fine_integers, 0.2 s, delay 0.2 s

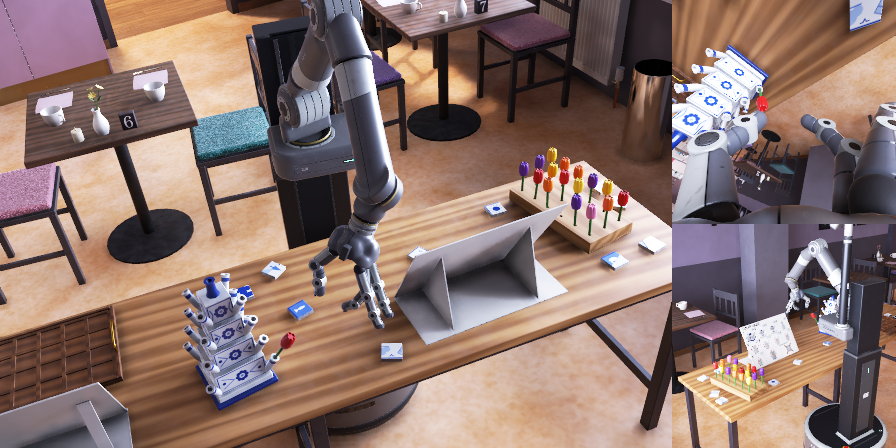R 611 -43 253, 11 -45 -89, 62 73 -29, 46, tips 0 -36 176, 30 122 159, 0 34 178, -30 122 160. Base. Camera 1730 -144 1296, -79 9 -60, 19 98 -10
61102,-4284,25322,8979,26824,-5871,4592,0,-3570,17553,3034,12214,15930,0,3351,17759,-3034,12171,15968,0,0,0

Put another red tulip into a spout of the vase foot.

59123,4668,27985,7900,27239,-5314,4618,0,-3520,17572,3034,12606,15539,0,3301,17756,-3034,12566,15576,2,1,-2
